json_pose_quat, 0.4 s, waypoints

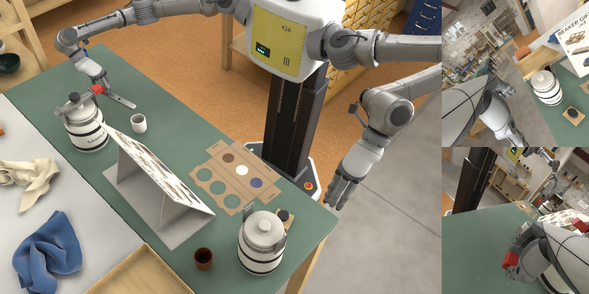R 523 -557 939, -1 12 -99, -13 98 12, 27, tips 14 25 134, 25 69 136, 7 69 135, -11 46 61. L 492 478 1189, 0 0 -100, -100 -1 0, 104, tips 9 10 133, 25 -112 135, 6 -113 135, -11 -113 131. Base. Camera 1134 614 2046, -48 -42 -77, -65 76 0
{"right": {"position": [0.523, -0.557, 0.939], "rotation": [0.001, 0.065, -0.996, -0.059], "gripper": 0.027, "thumb": [0.014, 0.025, 0.134], "index": [0.025, 0.069, 0.136], "middle": [0.007, 0.069, 0.135], "ring": [-0.011, 0.046, 0.061]}, "left": {"position": [0.492, 0.478, 1.189], "rotation": [0.002, -0.709, 0.705, 0.000], "gripper": 0.104, "thumb": [0.009, 0.010, 0.133], "index": [0.025, -0.112, 0.135], "middle": [0.006, -0.113, 0.135], "ring": [-0.011, -0.113, 0.131]}, "base": [0.000, 0.000, 0.000]}

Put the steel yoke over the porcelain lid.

{"right": {"position": [0.524, -0.549, 1.031], "rotation": [0.002, 0.064, -0.996, -0.064], "gripper": 0.013, "thumb": [0.017, 0.059, 0.123], "index": [0.023, 0.049, 0.129], "middle": [0.006, 0.051, 0.128], "ring": [-0.011, 0.046, 0.060]}, "left": {"position": [0.492, 0.477, 1.189]}}
